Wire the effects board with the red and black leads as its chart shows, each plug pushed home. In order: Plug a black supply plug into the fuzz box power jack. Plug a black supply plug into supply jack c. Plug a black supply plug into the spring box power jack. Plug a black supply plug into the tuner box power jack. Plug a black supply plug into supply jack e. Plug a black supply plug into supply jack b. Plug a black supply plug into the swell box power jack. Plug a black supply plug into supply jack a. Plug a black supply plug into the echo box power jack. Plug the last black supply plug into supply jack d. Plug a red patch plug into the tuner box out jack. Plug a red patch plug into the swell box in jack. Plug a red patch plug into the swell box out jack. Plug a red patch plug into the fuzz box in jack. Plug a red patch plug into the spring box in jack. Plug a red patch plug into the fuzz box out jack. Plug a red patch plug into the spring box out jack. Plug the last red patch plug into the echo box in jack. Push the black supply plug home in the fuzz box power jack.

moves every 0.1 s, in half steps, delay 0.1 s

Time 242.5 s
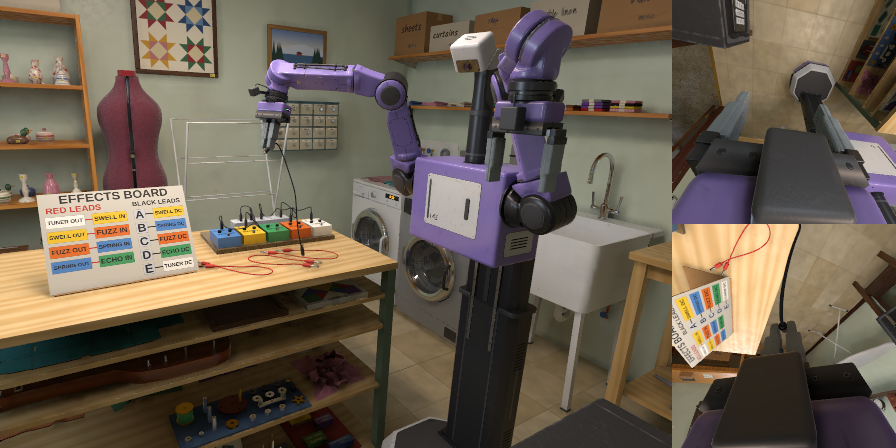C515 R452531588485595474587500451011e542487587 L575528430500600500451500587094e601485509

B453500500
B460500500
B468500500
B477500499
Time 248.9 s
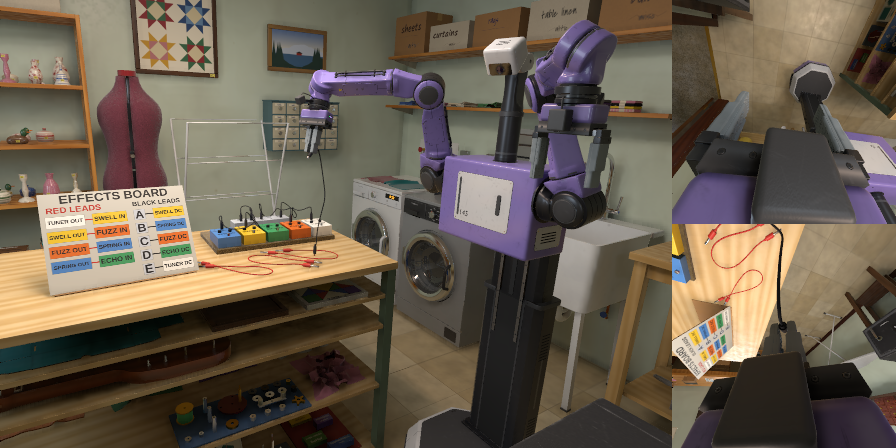C515 R482537608485595474587501451011e572485601 L599528443500600500451500587094e624485522

R553550554e526496495
R535542534e513500494
R520538521e504500494
R509534507
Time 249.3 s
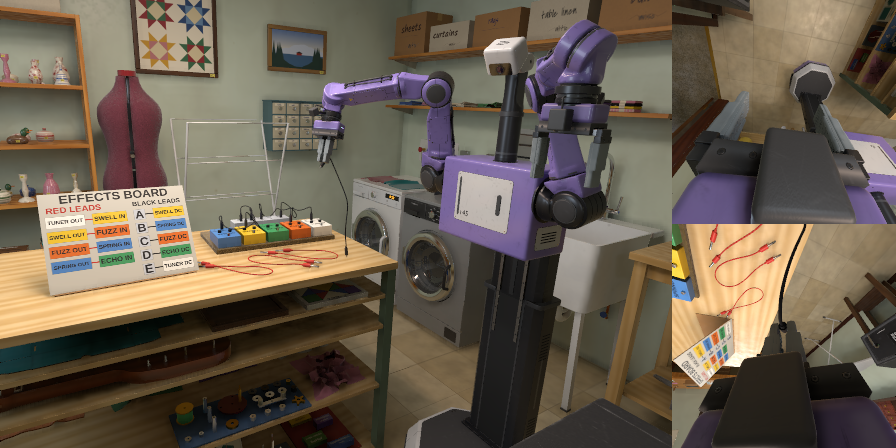C515 R491545617485595474587500451011e577484600 L599528443500600500451500587094e624485522

R503532503
R503528501
R500522500
R500516500
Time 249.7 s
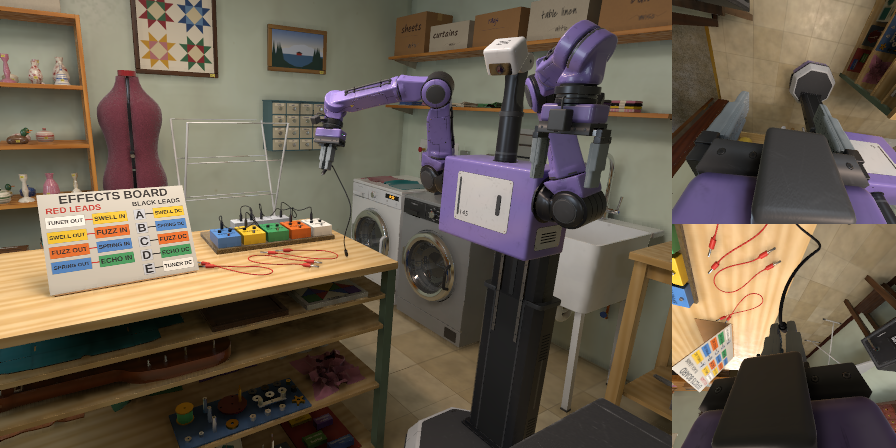C515 R493551618485595474587500451011e577484599 L599528443500600500451500587094e624485522

R500512500
hold
hold
hold
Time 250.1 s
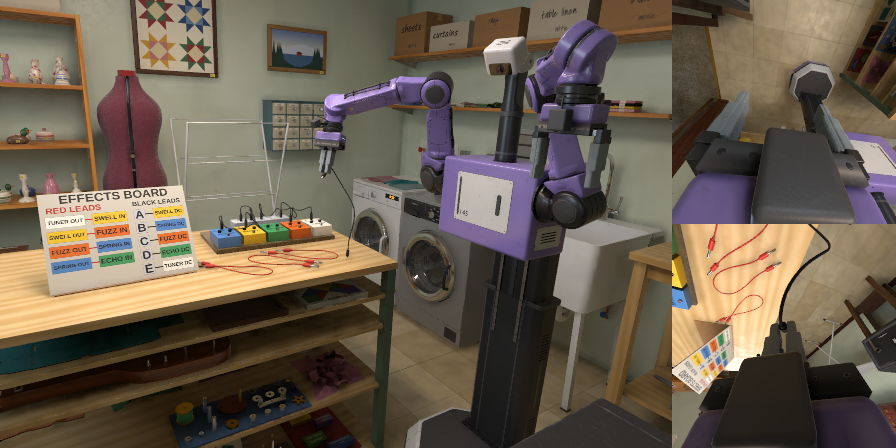C515 R493553618485595474587500451011e576484599 L599528443500600500451500587094e624485522

hold
hold
R491506503502498499500
R477512506504496499500
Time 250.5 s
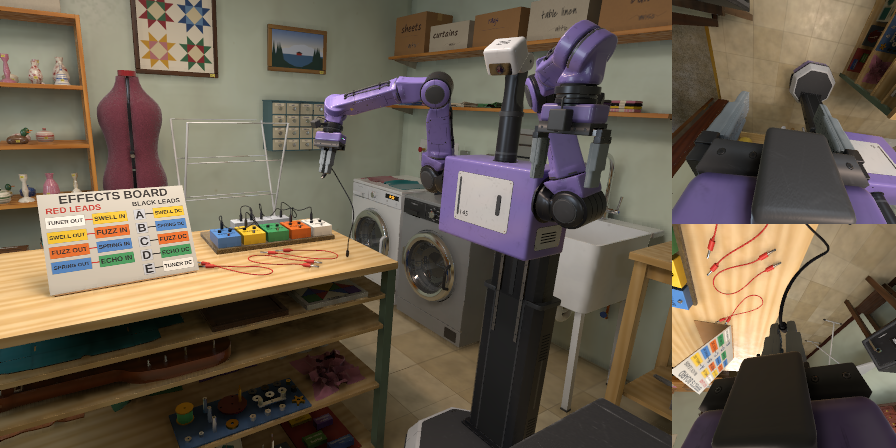C515 R493554618485595474587500451011e576485599 L599528443500600500451500587094e624485522

R453526512505494496500
R433538519509492495500
R411550524511490494500
R395558528514488493500
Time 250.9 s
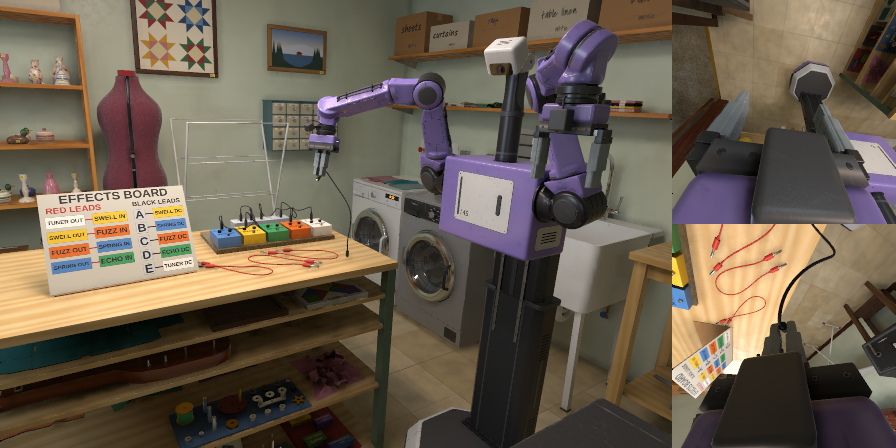C515 R486557620488596477589500454011e568486601 L599528443500600500451500587094e624485522

R388562530515486495500e380558520
R387564535517486494500
R397568544521482495500
R411574556525476493500
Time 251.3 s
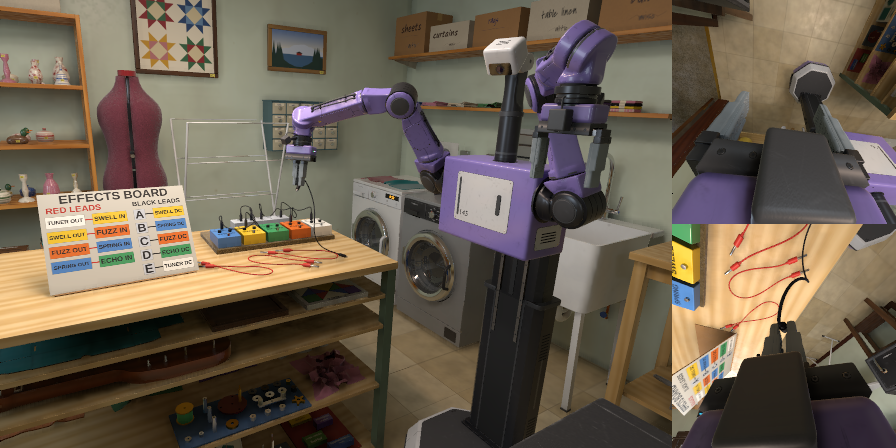C515 R468567625494599484592499461011e548495605 L599528443500600500451500587094e624485522

R431584577533468493500
R451592595539460491500
R465598614546454492500
R475602623549450496500
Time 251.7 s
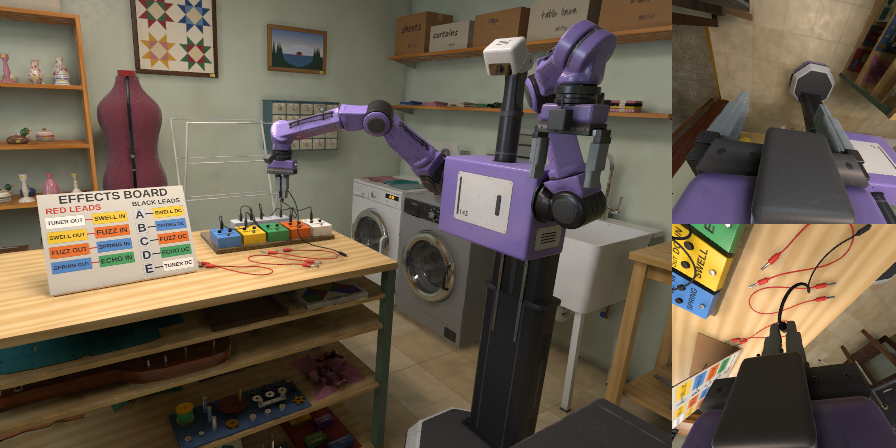C515 R455581636501600501597500477011e532509609 L599528443500600500451500587094e624485522

R477600629552448499500e460576482
R478596626553450501500
R474582619550456504500
R471566612544464506500
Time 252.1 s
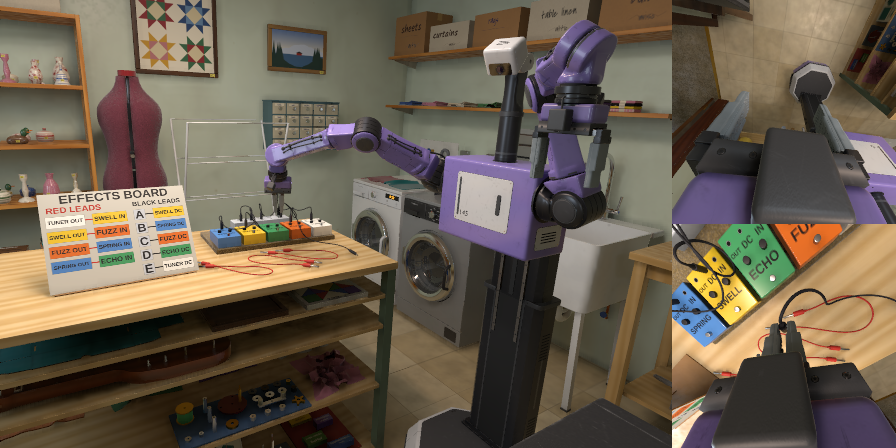C515 R450598657498596529600500506011e524522607 L599528443500600500451500587094e624485522

R467544600539476508500
R466526592534486507500
R463512583530492507500
R464506578525496506500
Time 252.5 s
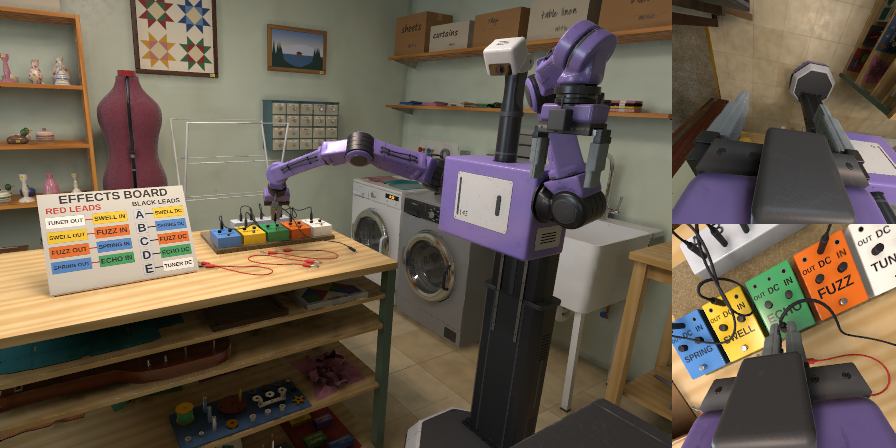C515 R444607675489586550597500522011e520533608 L599528443500600500451500587094e624485522

R465504571523498507500
R469502564521500505500
R477500548517500505500
R483500531512500504500
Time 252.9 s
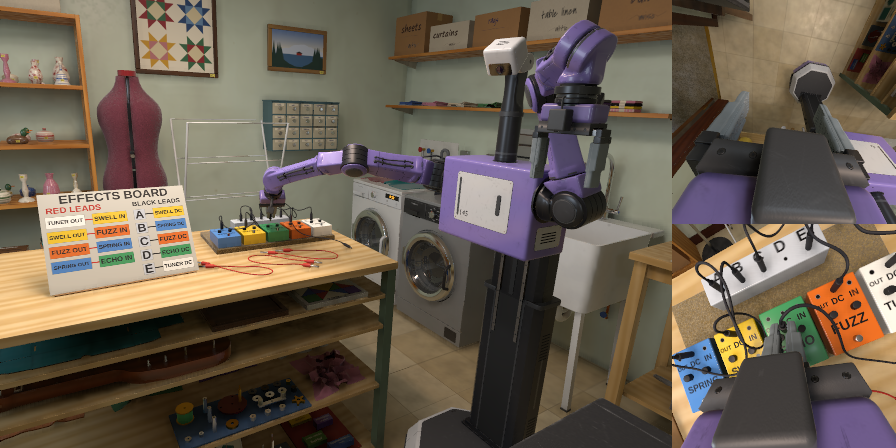C515 R438609687485578561597500524011e517543615 L599528443500600500451500587094e624485522

R491498516
hold
hold
hold
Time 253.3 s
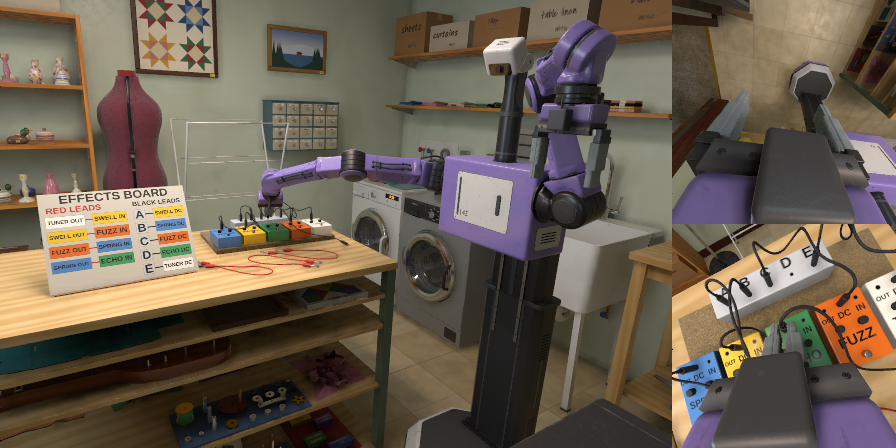C515 R436609691484574565597500524011e517546617 L599528443500600500451500587094e624485522

hold
hold
hold
hold
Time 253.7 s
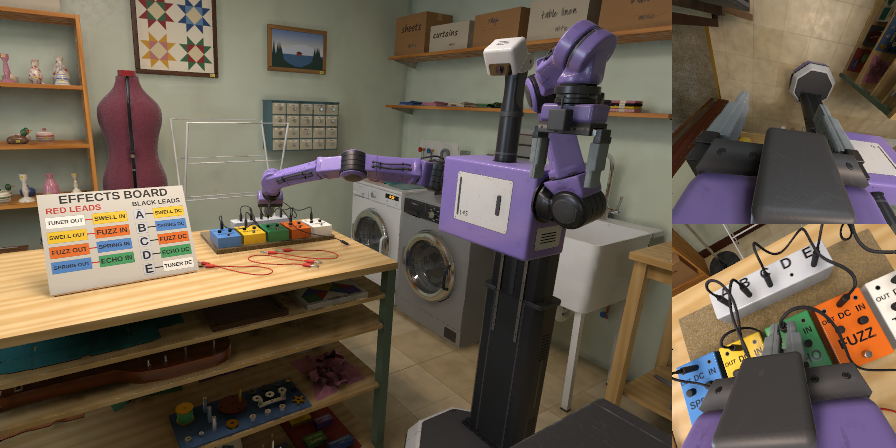C515 R436609691484574565597500524011e517546617 L599528443500600500451500587094e624485522

hold
hold
hold
hold
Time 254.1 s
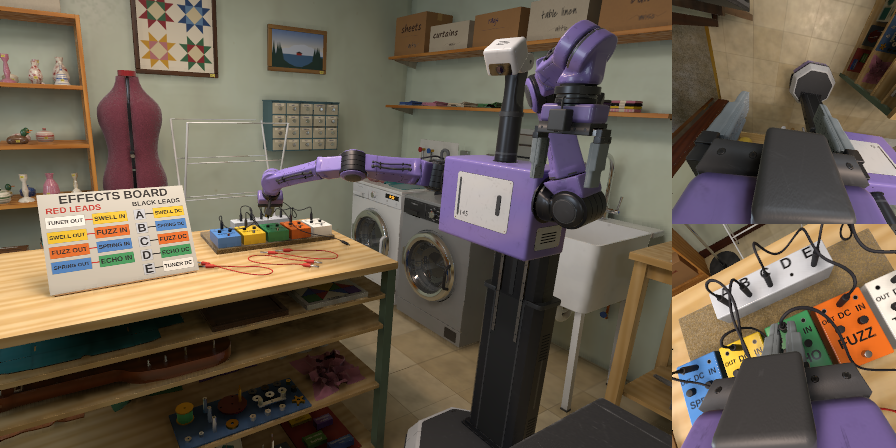C515 R436608691484574565597500524011e517546617 L599528443500600500451500587094e624485522

hold
hold
hold
R502504506
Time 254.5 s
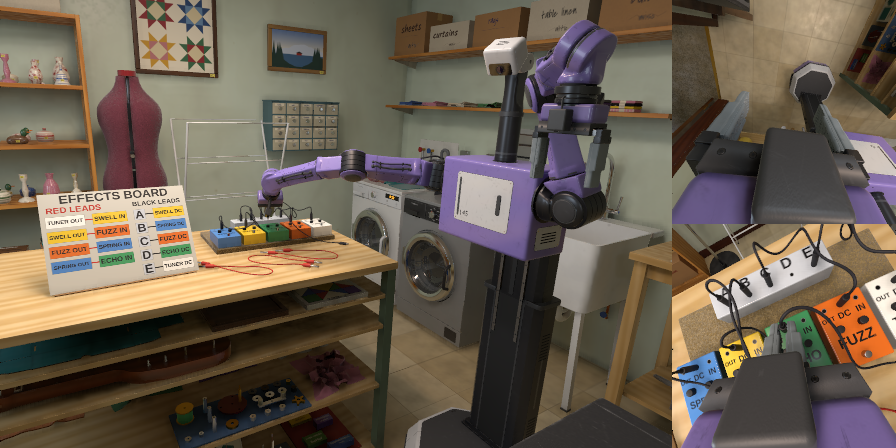C515 R436608691484574565597500524011e517546617 L599528443500600500451500587094e624485522

R505508513
R505516515
R505522513
R503522508
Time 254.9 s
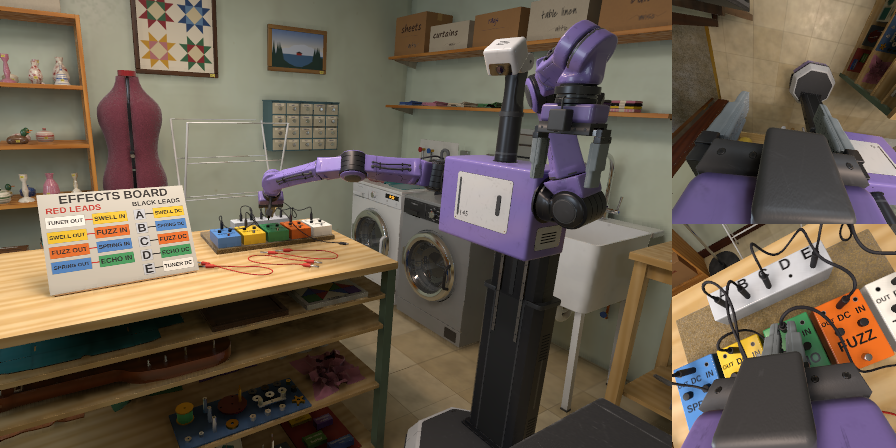C515 R436610693484574565597500524011e516547618 L599528443500600500451500587094e624485522

R501518504
R500518500500504500500
R500520500500508500500
R498522501500504500500
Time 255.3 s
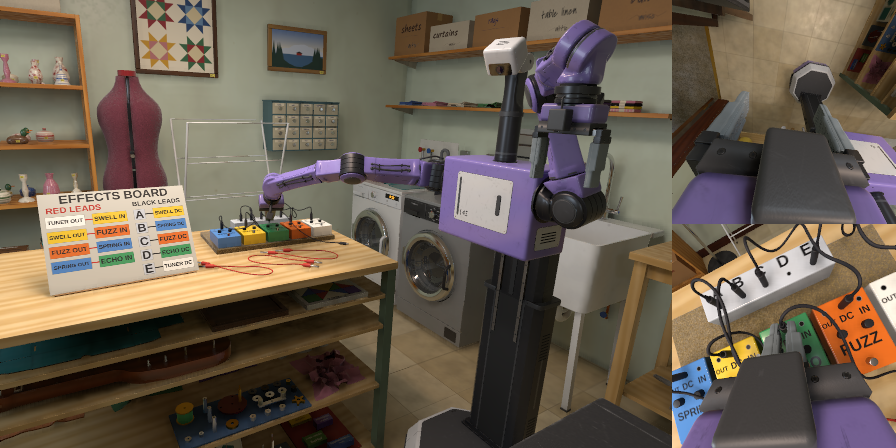C515 R437613694484574565597500523011e516549619 L599528443500600500451500587094e624485522

R501524502500494500500
R501526504498484501500
R501526504497480499500
R499524504497492497500
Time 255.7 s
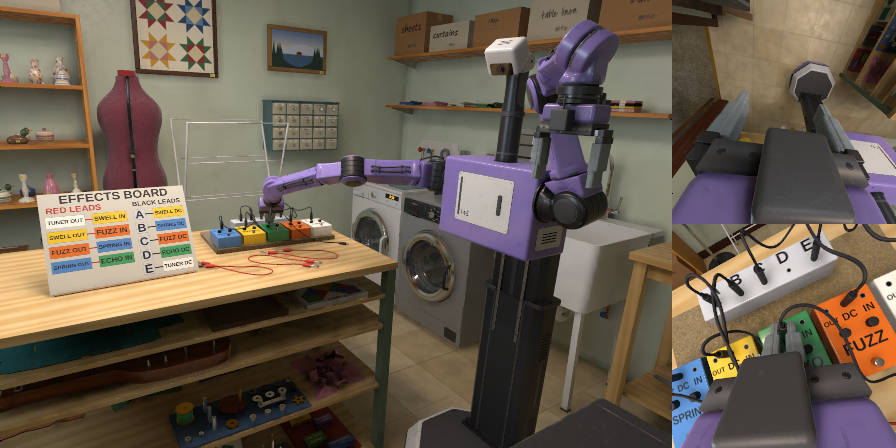C515 R437615693482573566597501525011e516551619 L599528442500600500451500587094e624485522

R499522504497508497500
R501506502
R501496502497508499500
R503494501
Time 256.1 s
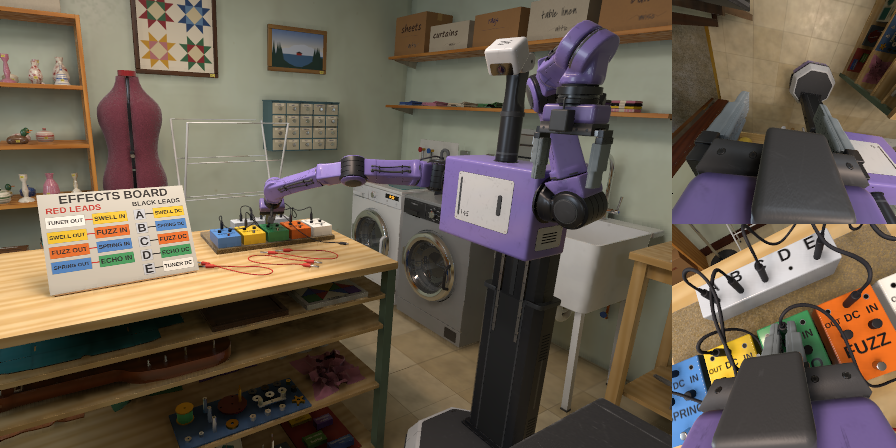C515 R436617694482574565597501526011e516551619 L599528443500600500451500587094e624485522

hold
hold
R502494499
hold
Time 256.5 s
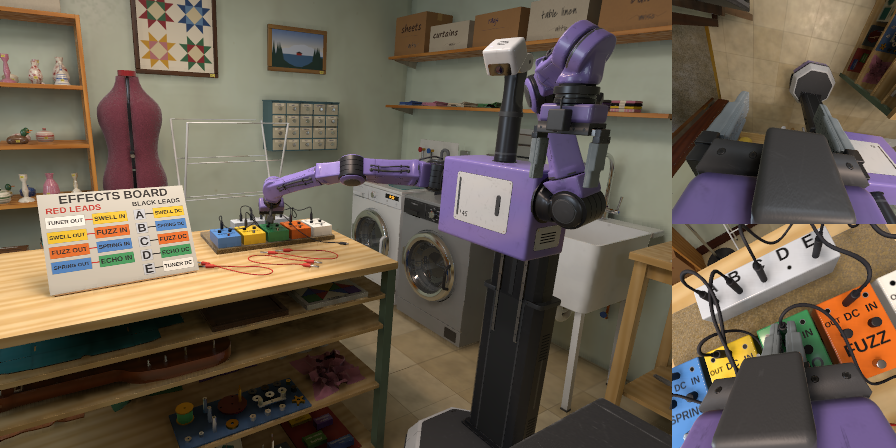C515 R436616694483575564597500525011e516550620 L598528443500600500451500587094e624485522

hold
R502494499502500499510
R502494499502500499509
hold
hold
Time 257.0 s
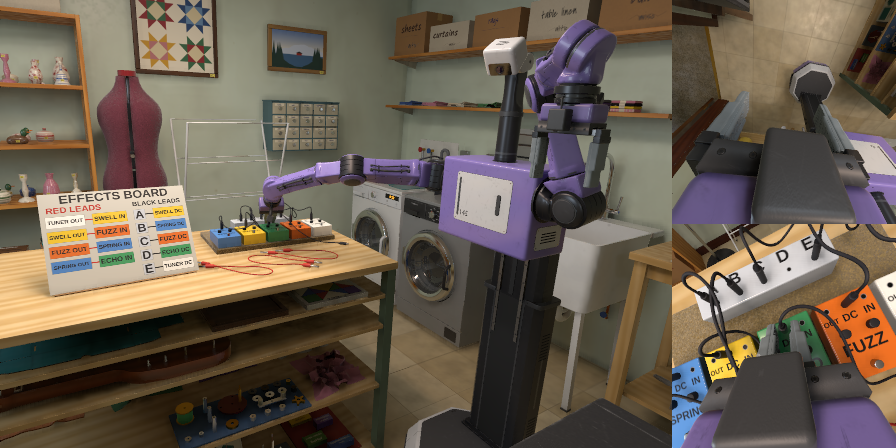C515 R437616694484574565597500524020e516550620 L599528443500600500451500587094e624485522

R501498497
R501490491
R505474479498500501500
R508454463496500499500
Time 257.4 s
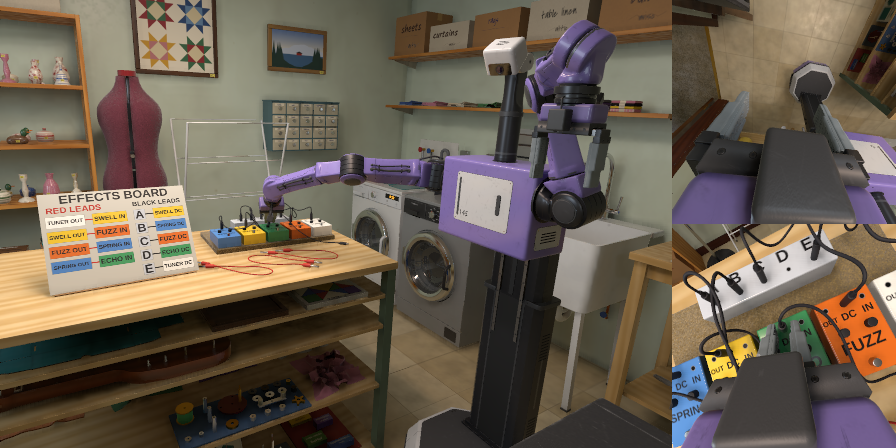C515 R437615693484574565597500524020e516550619 L598528443500600500451500587094e624485522

R517434452489500498500e509436459
R525416443482496496500
R536408445470488492503
R548408454460478488500
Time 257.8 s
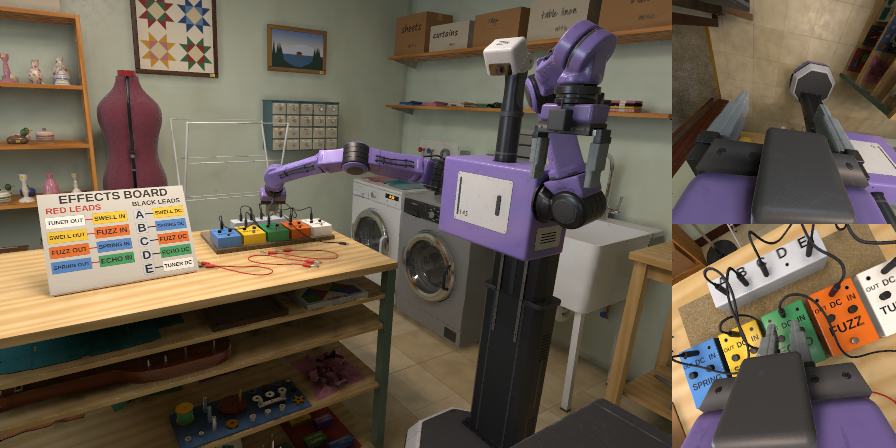C515 R440604685484579559597500526022e518540612 L599528443500600500451500587094e624485522

R562418466454466482500
R572430477453456480500
R581440484452448477505
R584444486453444474500
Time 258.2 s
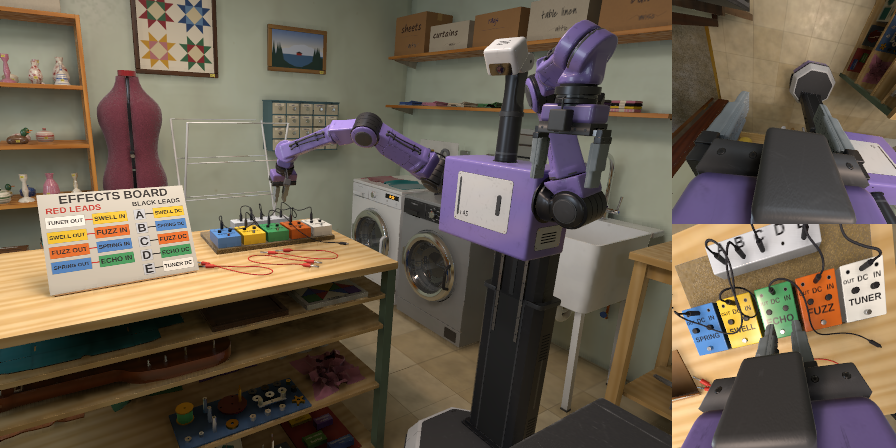C515 R450590679483592534589500545028e526517616 L599528443500600500451500587094e624485522

R586444487455442469500
R589444488458442466500
R592450491461442461504
R593466493464444457500
